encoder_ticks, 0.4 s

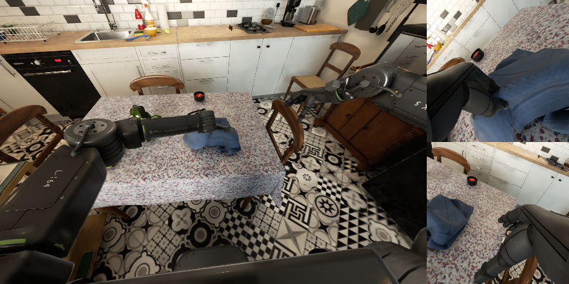R joints 127 80 -122 106 -80 50 -149, 520 -333 220, 0 40 -92, 100 1 1, 81, tips 13 -10 103, 18 89 104, 3 90 105, -11 90 102, -24 88 86. L joints 82 11 -99 81 40 -65 80, 613 -44 53, 12 -1 -99, -99 10 -12, 0, tips 13 -33 104, 18 -43 106, 3 -40 106, -10 -38 103, -23 -40 92. Torso joints 665. Base. Head -6 49. Camera 132 -10 533, 65 -6 -75, -10 -100 0
3490,2955,664,3252,1141,2612,349,81,13,-10,103,18,89,104,3,90,105,-11,90,102,-24,88,86,2983,2175,923,2967,2499,1314,2957,0,13,-33,104,18,-43,106,3,-40,106,-10,-38,103,-23,-40,92,665,0,0,2048,1984,2603

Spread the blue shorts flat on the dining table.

3493,2954,665,3251,1142,2616,350,81,13,-10,103,18,89,104,3,90,105,-11,90,102,-24,88,86,3085,2207,966,3043,2575,1243,2931,0,19,-70,79,15,-19,93,5,-27,98,-10,-38,103,-23,-40,92,663,0,0,2048,1985,2603
